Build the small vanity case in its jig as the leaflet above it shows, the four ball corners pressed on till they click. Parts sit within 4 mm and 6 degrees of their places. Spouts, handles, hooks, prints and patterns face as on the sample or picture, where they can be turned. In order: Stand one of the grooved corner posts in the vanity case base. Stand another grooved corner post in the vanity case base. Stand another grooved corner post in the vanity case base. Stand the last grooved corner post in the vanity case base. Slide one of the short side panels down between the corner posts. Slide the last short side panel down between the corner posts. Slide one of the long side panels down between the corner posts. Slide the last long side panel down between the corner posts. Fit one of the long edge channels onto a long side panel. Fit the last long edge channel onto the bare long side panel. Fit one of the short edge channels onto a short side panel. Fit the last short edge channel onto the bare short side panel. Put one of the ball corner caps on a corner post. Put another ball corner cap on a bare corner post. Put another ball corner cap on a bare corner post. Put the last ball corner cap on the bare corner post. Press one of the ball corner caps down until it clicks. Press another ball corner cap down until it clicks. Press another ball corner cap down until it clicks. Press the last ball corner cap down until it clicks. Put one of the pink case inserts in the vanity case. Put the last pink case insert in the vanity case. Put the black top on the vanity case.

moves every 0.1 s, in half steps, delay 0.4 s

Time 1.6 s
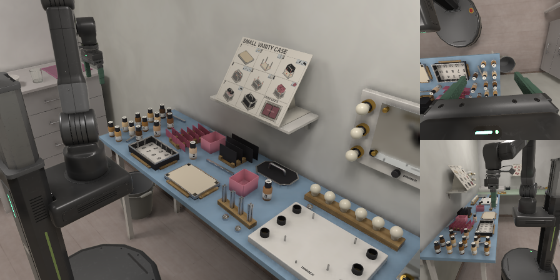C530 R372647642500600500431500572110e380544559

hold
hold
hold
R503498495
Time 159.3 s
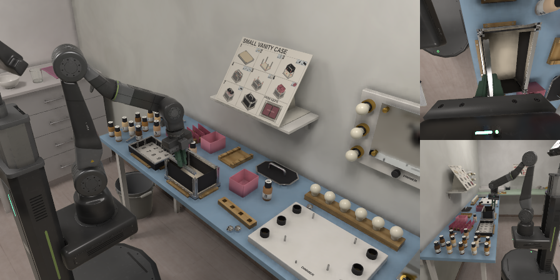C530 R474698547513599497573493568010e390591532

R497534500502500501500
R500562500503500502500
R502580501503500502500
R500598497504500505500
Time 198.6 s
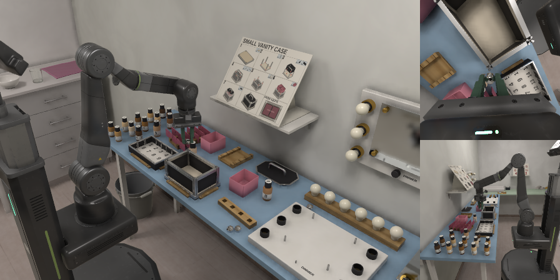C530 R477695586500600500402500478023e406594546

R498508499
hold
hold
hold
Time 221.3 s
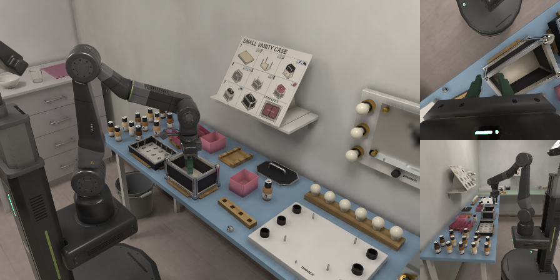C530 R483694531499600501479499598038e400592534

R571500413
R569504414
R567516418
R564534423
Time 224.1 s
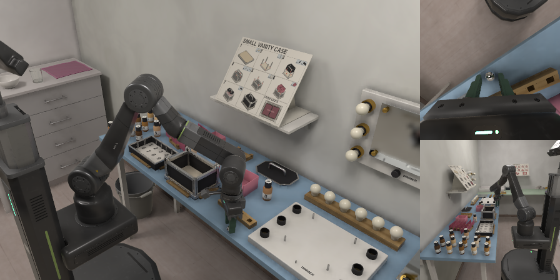C530 R519723488500600500478500597038e449611519

R500498500500500500462
hold
hold
hold
hold
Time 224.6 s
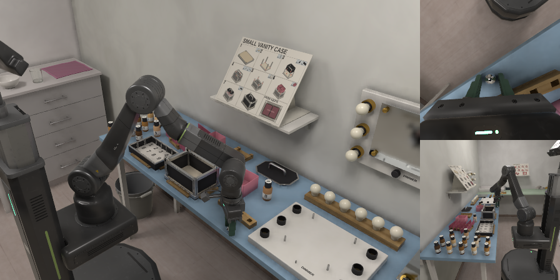C530 R518725488500600500478500597038e450612518

hold
hold
hold
R497480500
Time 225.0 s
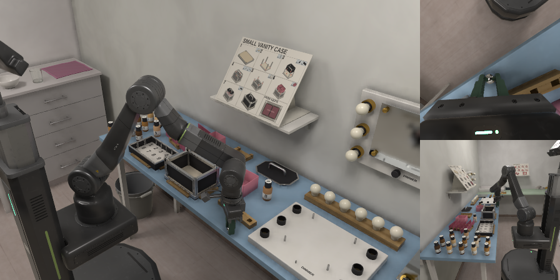C530 R519725487500600500478500597024e450612518

R497460500
R498438503
R495426507
R486412520
R476406534
R464416555
R455436571
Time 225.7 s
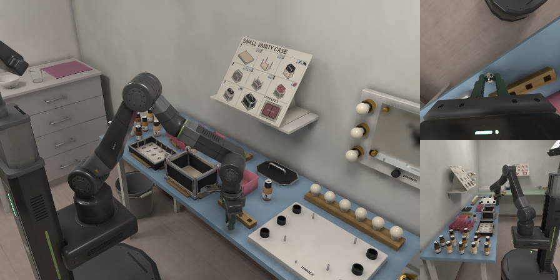C530 R518718488500600500478500597024e447609519

R446460584
R440478590
R439490591
R440496593
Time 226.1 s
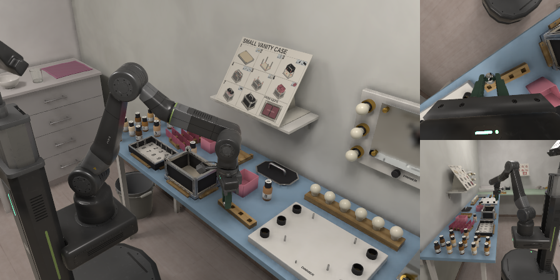C530 R514699495500600500478500597024e435602524

R443502589
R448504581
R460504560
R474504541
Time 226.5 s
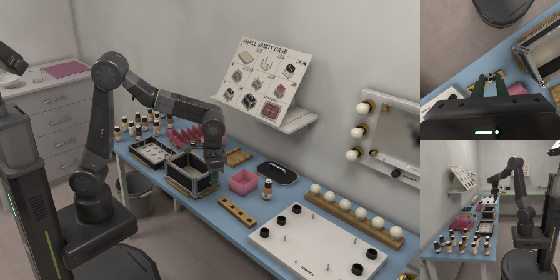C530 R502693513500600500478500597024e420596531

R486504520
hold
hold
hold
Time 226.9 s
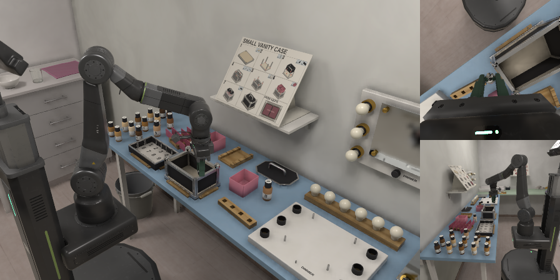C530 R492694530500600500478500597024e410593535

hold
R490510498
R482520495
R482522495
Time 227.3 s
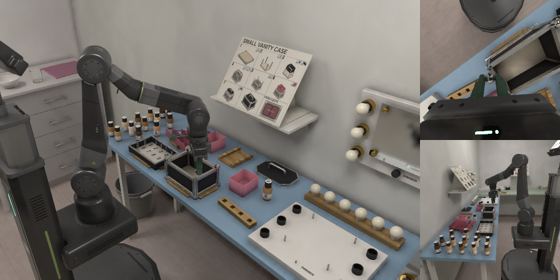C530 R490695532500600500478500597024e409593535

R488518496
R494516498
R497514500
R497508500
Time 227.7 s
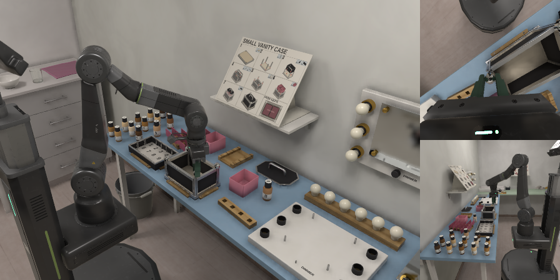C530 R488698532500600500478500597024e408593535

hold
hold
R500500500
R500500500500500500514
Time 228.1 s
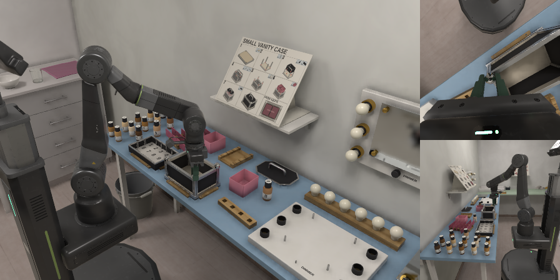C530 R487701531500600500478500597024e409593535

hold
R499498502
hold
hold
hold
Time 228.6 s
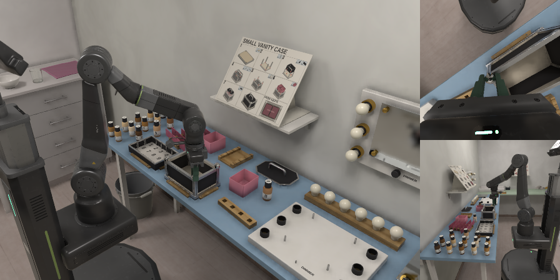C530 R487701531500600500478500597024e409593535

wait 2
R498488499
R497478500
R499476502
R499482504
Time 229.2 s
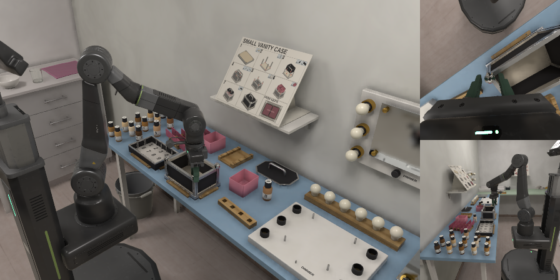C530 R487701531500600500478500597038e409593535

R499490504
hold
hold
hold
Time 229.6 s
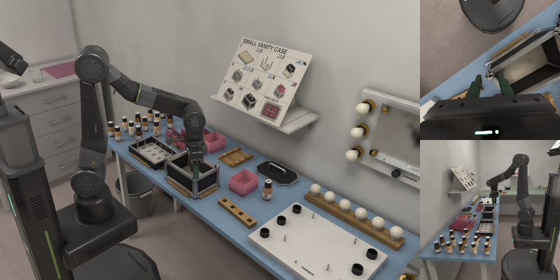C530 R487697531500600500478500597038e407593535

hold
hold
R498500499
hold
hold
hold
R500500500500500500463
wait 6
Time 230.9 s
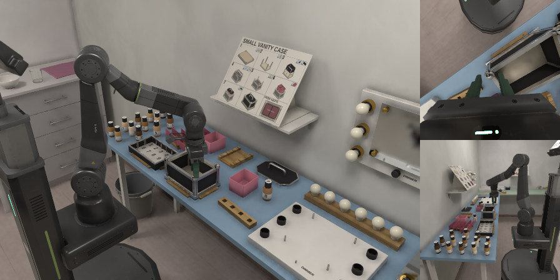C530 R487697532500600500478500597038e407593535

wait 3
R499506502
R497512500
R497516500
R497518500
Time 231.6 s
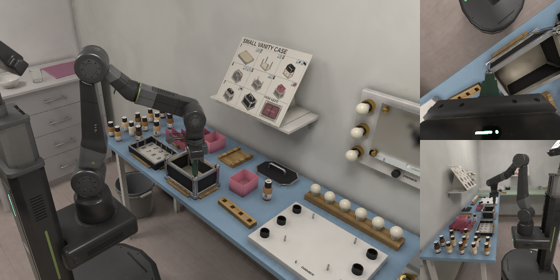C530 R487697532500600500478500597000e407593535

R499526502
R499530502499500502500
R497530500
hold
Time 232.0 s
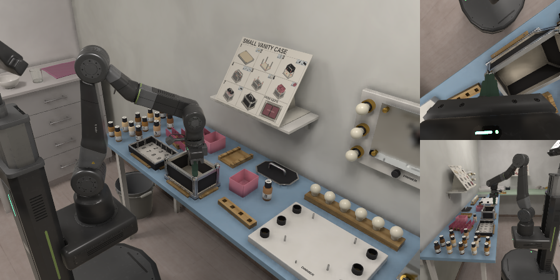C530 R487698532500600500478500597000e407593535

hold
R496516502
R496500502
R493480507
R485464514
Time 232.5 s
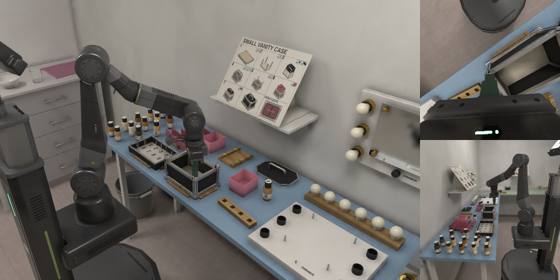C530 R487698532501600499477501597000e408593535

R466468535
R448486554
R436496567
R430498573
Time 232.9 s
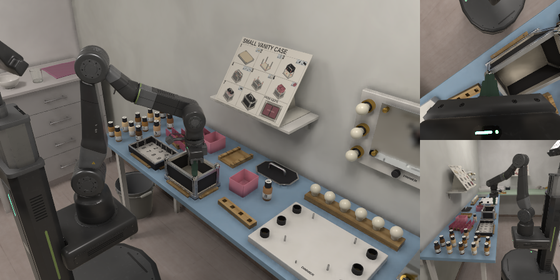C530 R486697532499600500478500597000e406593535

R427500576
R429500575
R435502569
R443504560
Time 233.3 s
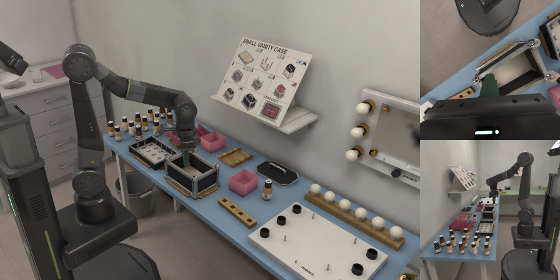C530 R477693542500600499478501597000e396591534

R461514541
R480522522
R493516507
R499506502
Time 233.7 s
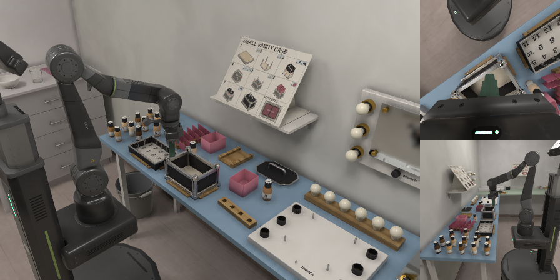C530 R462693558500600499478501597000e386591530

hold
hold
R500508500
R500516500
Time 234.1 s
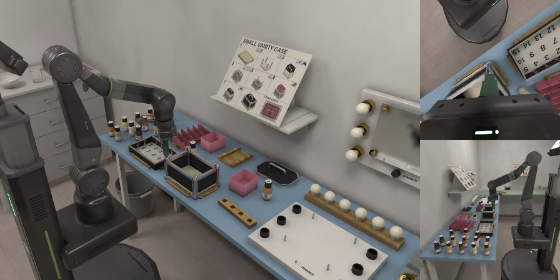C530 R457696564500600499478500597000e385591529

R500518500500502500500
R500518500
R500524500
R498530499500500500500
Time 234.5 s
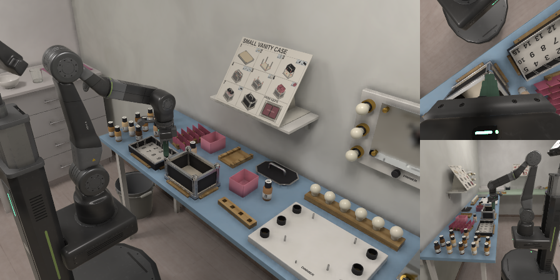C530 R457698564500600500478500597000e386591530

R498532499
hold
hold
R498518499
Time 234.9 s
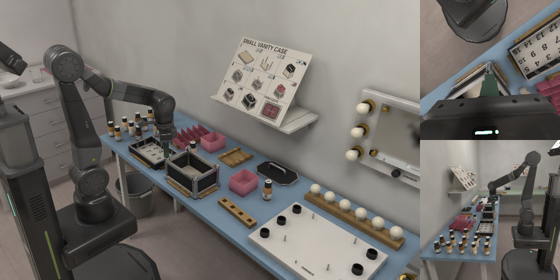C530 R457698564500600500478500598000e386591530

R499504502
R502484504
R509468508
R526470525
R545484544
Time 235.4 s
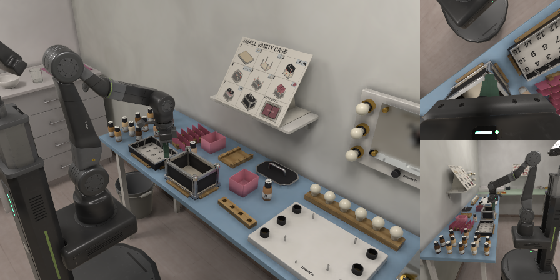C530 R457698564501600500478500598000e386591530

R559494558
R566498563
R563502561
R554508552
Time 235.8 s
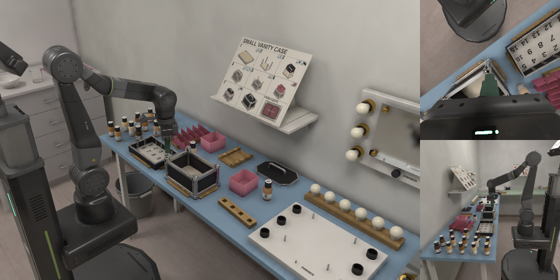C530 R459694566500600500478500598000e387591530

R535514534
R516520516
R504514505
R500506500
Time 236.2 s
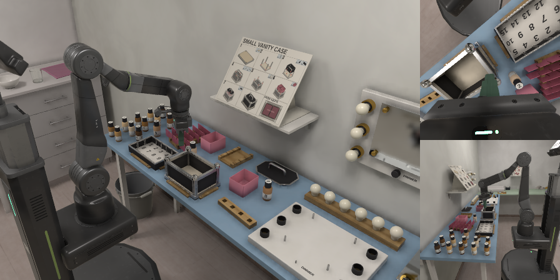C530 R473693579500600500478500598000e400592541

hold
hold
hold
hold
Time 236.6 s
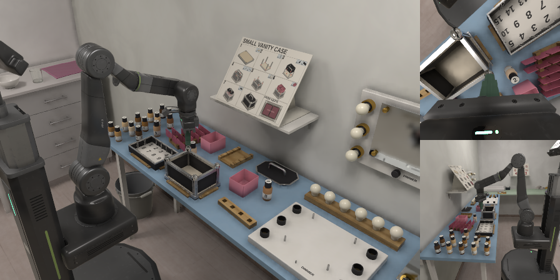C530 R478696584500600500478500598000e406594546

R498506499
R498514499
R498520499
R498518499
R498526499
R498530499
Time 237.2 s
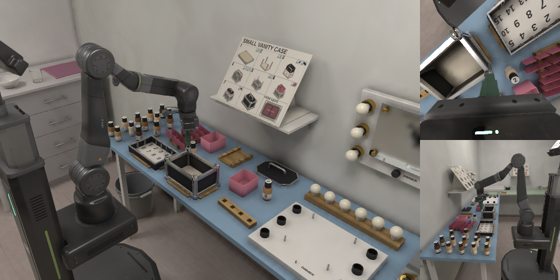C530 R478697584500600500478500598000e406594546

R497532500
R497532500500500503500
hold
hold
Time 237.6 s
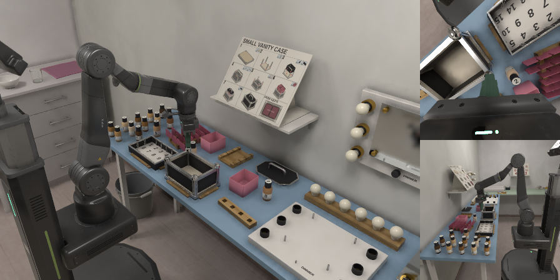C530 R478698583501600500478500598000e407594547

R499516502
R500502500
R503482495
R512464486
